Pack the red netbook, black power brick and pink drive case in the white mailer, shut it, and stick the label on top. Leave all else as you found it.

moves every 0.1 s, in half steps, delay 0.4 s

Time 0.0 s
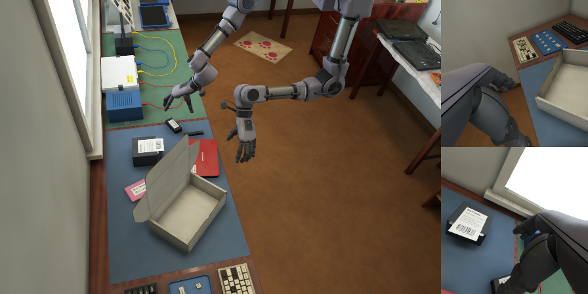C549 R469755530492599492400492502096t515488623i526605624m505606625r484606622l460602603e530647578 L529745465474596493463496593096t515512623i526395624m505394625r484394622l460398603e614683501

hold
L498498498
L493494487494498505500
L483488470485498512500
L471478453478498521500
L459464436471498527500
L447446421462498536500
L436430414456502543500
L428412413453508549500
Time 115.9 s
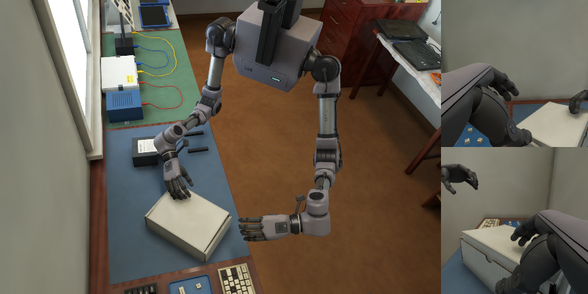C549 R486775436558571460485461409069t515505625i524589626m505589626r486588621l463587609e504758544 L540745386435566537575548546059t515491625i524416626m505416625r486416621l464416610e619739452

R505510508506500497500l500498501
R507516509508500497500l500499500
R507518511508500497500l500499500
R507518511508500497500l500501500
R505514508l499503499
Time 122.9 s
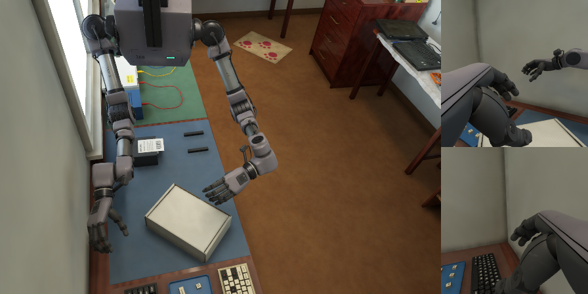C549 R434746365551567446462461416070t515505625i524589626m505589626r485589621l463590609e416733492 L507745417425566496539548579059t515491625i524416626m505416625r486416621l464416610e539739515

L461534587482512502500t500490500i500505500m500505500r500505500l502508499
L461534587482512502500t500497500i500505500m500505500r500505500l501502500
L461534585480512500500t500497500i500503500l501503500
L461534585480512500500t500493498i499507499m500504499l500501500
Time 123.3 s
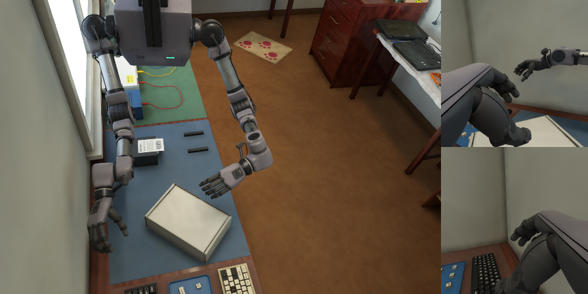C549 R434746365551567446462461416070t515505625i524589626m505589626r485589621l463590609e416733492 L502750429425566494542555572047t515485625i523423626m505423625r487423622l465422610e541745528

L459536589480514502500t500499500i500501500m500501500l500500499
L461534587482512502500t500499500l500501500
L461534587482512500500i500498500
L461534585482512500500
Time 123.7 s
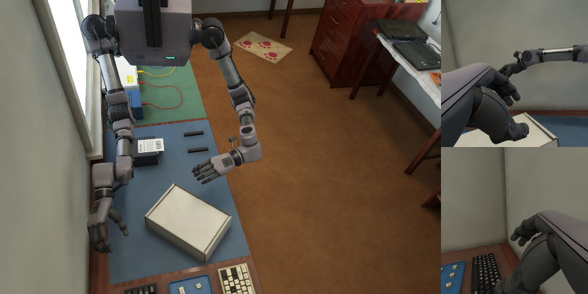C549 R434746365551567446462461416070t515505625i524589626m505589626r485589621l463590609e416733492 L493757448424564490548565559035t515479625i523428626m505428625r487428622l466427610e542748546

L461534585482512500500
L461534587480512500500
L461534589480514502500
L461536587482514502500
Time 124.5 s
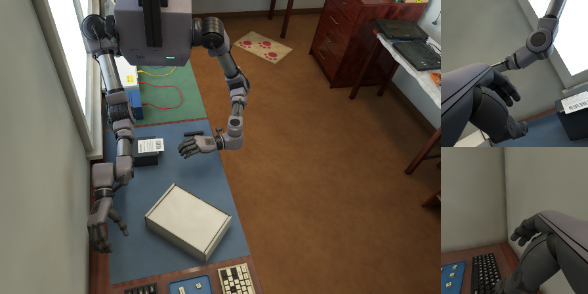C549 R434746365551567446462461416070t515505625i524589626m505589626r485589621l463590609e416733492 L477772486421560486555579528034t515478625i523428625m505428625r487428622l467428610e536749576

L454532535492506501500
L461526510496504500500
L478514498
hold
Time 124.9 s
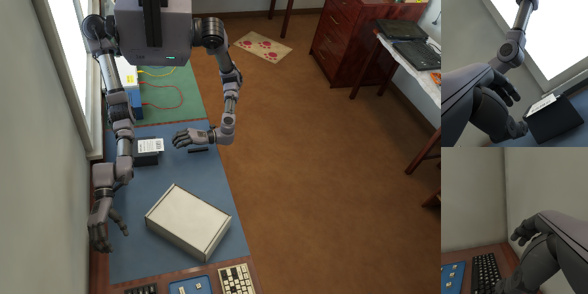C549 R434746365551567446462461416070t515505625i524589626m505589626r485589621l463590609e416733492 L467780503420558484556582513034t515478625i523428625m505428625r487428622l467428610e526750587

hold
hold
hold
hold
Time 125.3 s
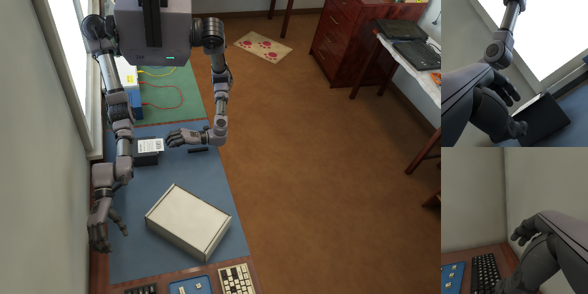C549 R434746365551567446462461416070t515505625i524589626m505589626r485589621l463590609e416733492 L462783504419557484556582511034t515478625i523428625m505428625r487428622l467428610e517752588

L488500497
L473500495
L463500492
L463500492
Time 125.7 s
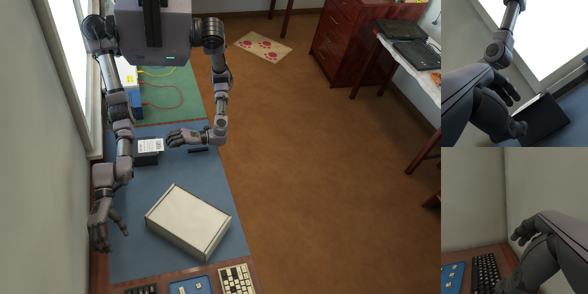C549 R434746365551567446462461416070t515505625i524589626m505589626r485589621l463590609e416733492 L462783504420557484556582511034t515478625i523428625m505428625r487428622l467428610e518752588

L465500492
L471500493
L481500496
hold
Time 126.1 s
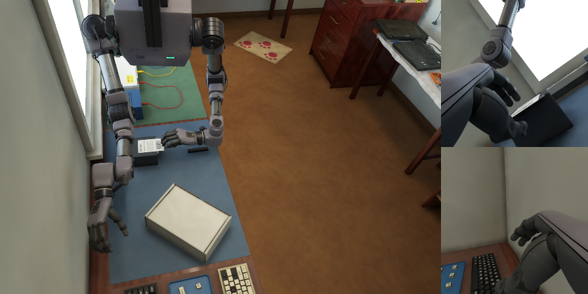C549 R434746365551567446462461416070t515505625i524589626m505589626r485589621l463590609e416733492 L455783503420557484556582511034t515478625i523428625m505428625r487428622l467428610e508753587

hold
hold
Lt500498500i500501500m500502500r500501500l500501500
Lt500494500i500505500m500505500r500505500l501504500
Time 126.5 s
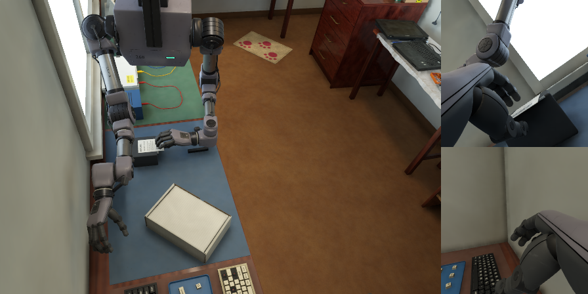C549 R434746365551567446462461416070t515505625i524589626m505589626r485589621l463590609e416733492 L451783502420557484556582511034t515478625i523428625m505428625r487428622l467428610e501754586

Lm500505500
Lt500495500i500505500m500505500r500505500l501504500
Lt500495500i500505500m500505500r500505500l501505500
Lt500495500i500505500m500505500r500505500l501505500
Li500505500m500505500r500505500l501506500
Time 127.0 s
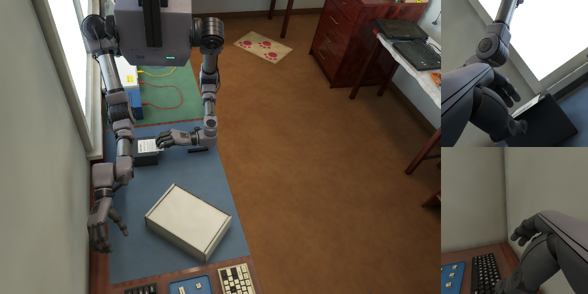C549 R434746365551567446462461416070t515505625i524589626m505589626r485589621l463590609e416733492 L451783502420557484556582511026t515473625i522432625m505432625r487432622l467431610e501754586

Lt500495500i500505500m500505500r500505500l501506500
Lt500495500i500505500m500505500r500505500l501506500
Lt500495500i500505500m500506500r500505500l501506500
Lt500495500i500505500m500506500r500505500l501506500
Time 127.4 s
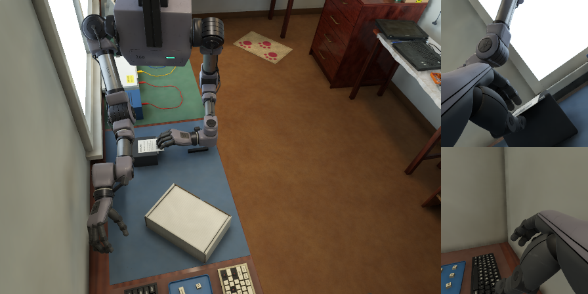C549 R434746365551567446462461416070t515505625i524589626m505589626r485589621l463590609e416733492 L451783502420557484556582511015t515468625i522437625m505438625r488437622l468436610e501754586

Lt500495500i500505500m500506500r500505500l501506500
Lt500495500i499505500m500503500r500505500
Lt500498499i500501500m500502499r501506500l501504499
Lt501493497i500503498m500503497
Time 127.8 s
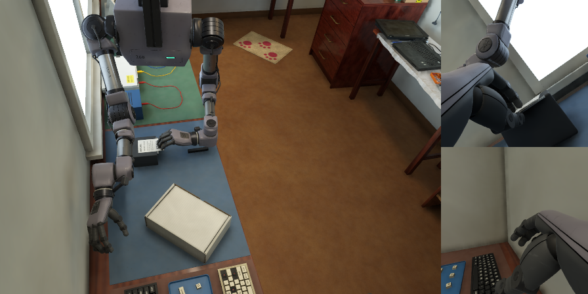C549 R434746365551567446462461416070t515505625i524589626m505589626r485589621l463590609e416733492 L451783502420557484556582511004t515463625i521443625m505445626r488443622l470444610e501754586

Lt501489495i500505497m500505497r500502499
L500498500t501487496r500502499l500501500
L504484502r500503499
L508468501t501490497r500502499
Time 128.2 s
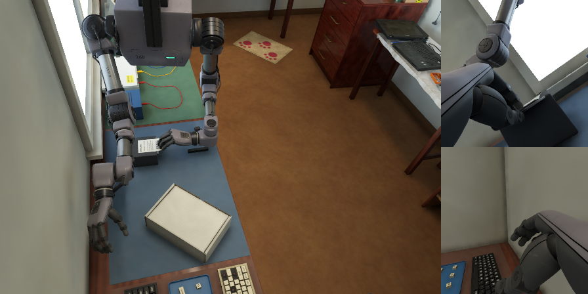C549 R434746365551567446462461416070t515505625i524589626m505589626r485589621l463590609e416733492 L451783502420557484556582511001t515462625i521446626m505446626r489449622l471449609e502754586

L514452502i500505499r500503499
L517442504i500506498m500504498
L519434504t501493497
L520428502
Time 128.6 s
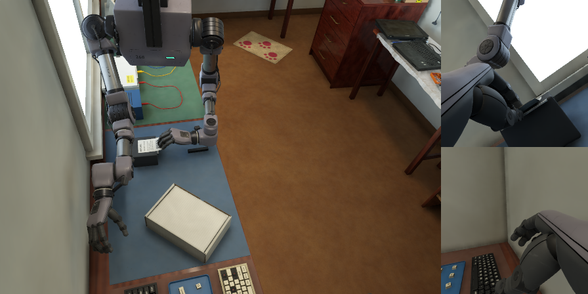C549 R434746365551567446462461416070t515505625i524589626m505589626r485589621l463590609e416733492 L451779502420557484556582511000t515458624i521446625m505447625r489450622l471450609e503754587

L525430491500496500500
L527438475500492502500
L528460445500486502500
L531480416500478500500
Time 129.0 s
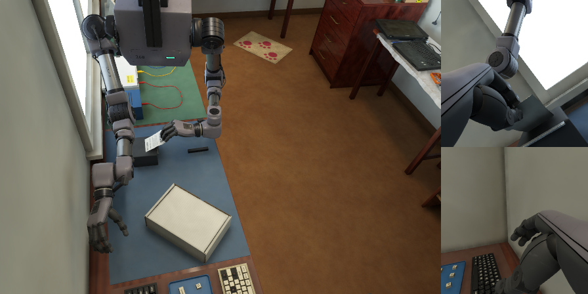C549 R434746365551567446462461416070t515505625i524589626m505589626r485589621l463590609e416733492 L456765503420558484557582511000t515458623i521447625m505447625r489451621l471450609e511752590

L530494404500474500500
L530496402500474500500
L530496402498474500500
L529496400498472500500
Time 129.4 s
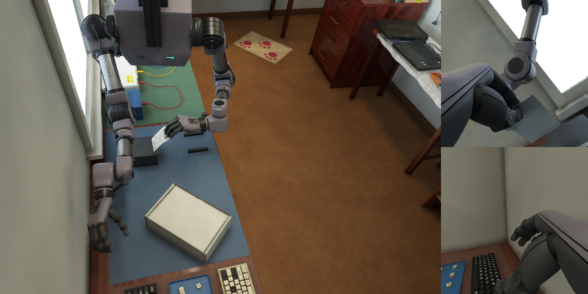C549 R434746365551567446461461416070t515505625i524589626m505589626r485589621l463590609e416733492 L462756491422558477555582517000t515458623i521447625m505447625r489451621l471450609e522752584

L529496400500472500500
L527498400500474500500
L527498400500474500500
L529496400500472500500
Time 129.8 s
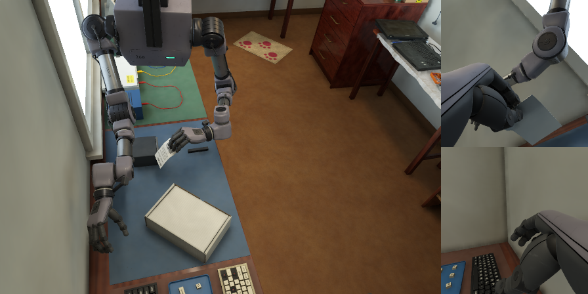C549 R434746365551567446461461416070t515505625i524589626m505589626r485589621l463590609e416733492 L468755470427557462551582527000t515458623i521447625m505447625r489451621l471450609e521755572

L530496404500474498500
L528496402500474498500
L527496400498472498500
L527498400498472500500
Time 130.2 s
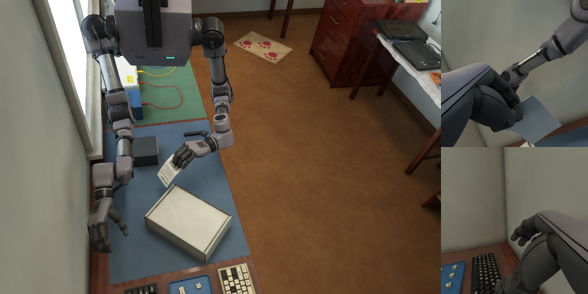C549 R434746365551567445461461416070t515505625i524589626m505589626r485589621l463590609e416733492 L475754448436557449545582536000t515458623i521447625m505447625r489451621l471450609e517758559

L528498402500474500500
L526498409502476498500
L520498423500478498500
L512498446500484500500
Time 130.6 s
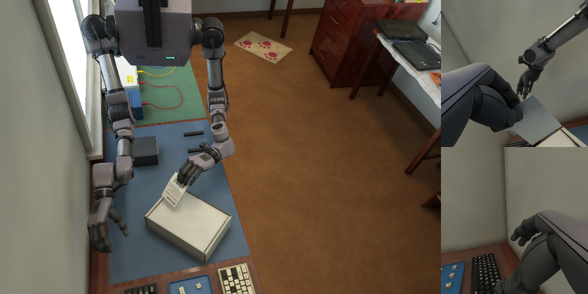C549 R434746365551567446461461416070t515505625i524589626m505589626r485589621l463590609e416733492 L481753426446557438537582543000t515458623i521447625m505447625r489451621l471450609e511758544

L507502473
hold
L500502500500498498500
hold
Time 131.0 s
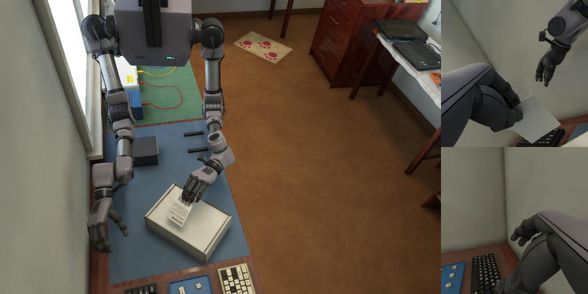C549 R434746365551567445461461416070t515505625i524589626m505589626r485589621l463590609e416733492 L486752409456557431530582549000t515458623i521447625m505447625r489451621l471450609e507756532

hold
L502520500
L504540500
L506552503
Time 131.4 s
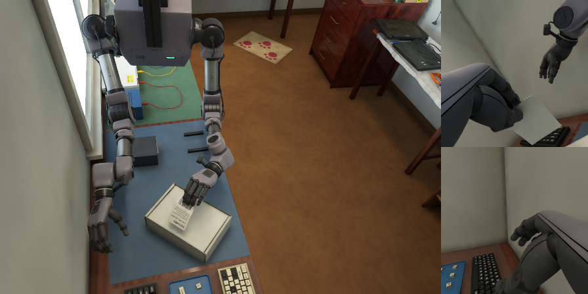C549 R434746365551567446462461416070t515505625i524589626m505589626r485589621l463590609e416733492 L486752408457557430530582549000t515458623i521447625m505447625r489451621l471450609e506756532

L507554507
L512548515
L512540521
L512538521
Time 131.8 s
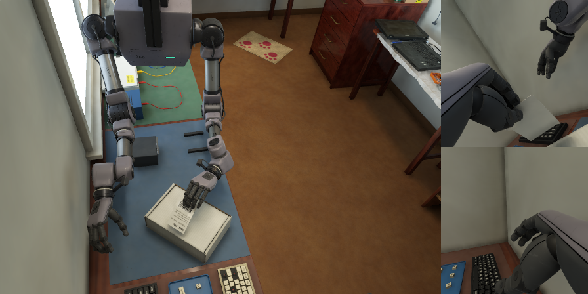C549 R434746365551567446462461416070t515505625i524589626m505589626r485589621l463590609e416733492 L487759408457557430530582549000t515458623i521447625m505447625r489451621l471450609e508756533

L510536517
L510532515
L509530513
L505520508
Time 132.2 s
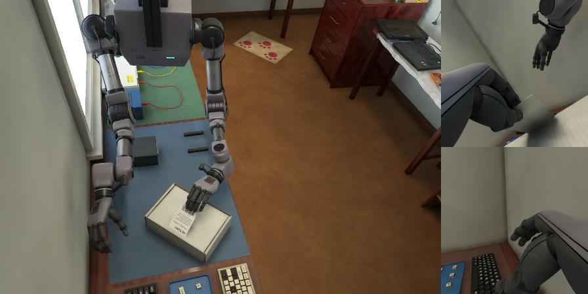C549 R434746365551567446462461416070t515505625i524589626m505589626r485589621l463590609e416733492 L489769412458557430530582549000t515458623i521447625m505447625r489451621l471450609e512757537

hold
hold
hold
L500498500504500498500t501494499i500504499m500503499
